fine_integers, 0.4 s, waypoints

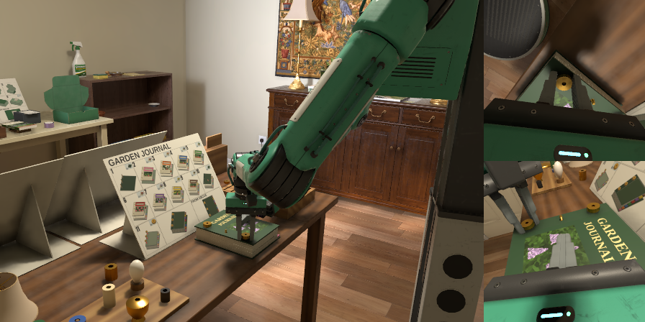R 456 -36 60, 39 87 -31, 91 -41 -1, 0. L 418 57 61, -1 -1 -100, 97 24 -2, 24. Base. Camera 131 1123 612, 26 -92 -29, -96 -28 3
45628,-3601,5989,-17901,-11528,-12899,0,41808,5668,6055,-19322,-24689,220,2382,0,0,0

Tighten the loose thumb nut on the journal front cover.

45360,-4018,4295,-18361,-11742,-12501,6,41931,5430,6003,-28161,-13870,233,1676,-21,-2,10
